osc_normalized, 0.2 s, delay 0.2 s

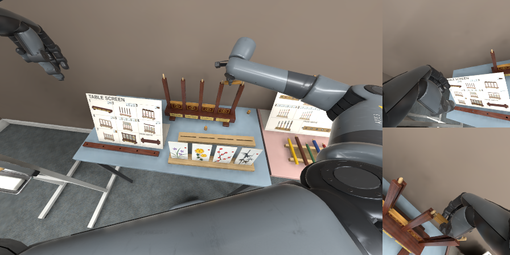R 654 -338 310, -4 -15 -99, 96 -28 0, 10, tips 17 35 123, 25 62 124, 6 60 124, -14 43 56. L 490 251 543, 0 0 -100, -97 -26 0, 30, tips 17 -24 124, 26 -70 125, 6 -70 125, -13 -40 67. Base. Head -12 55. Camera 121 -15 723, 56 -12 -82, -21 -98 0

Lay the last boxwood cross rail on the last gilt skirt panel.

[0.002, 0.003, -0.032, 0.000, 0.000, 0.000, 1.00, 0.000, 0.000, 0.000, 0.000, 0.000, 0.000, 0.000, 0.000, 0.000, 0.000, 0.000, 0.000, 0.000, 0.000, 0.000, 0.000, 0.000, 0.000, 0.36, 0.000, 0.000, 0.000, 0.000, 0.000, 0.000, 0.000, 0.000, 0.000, 0.000, 0.000, 0.000, 0.000, 0.000, 0.000, 0.000, 0.000]
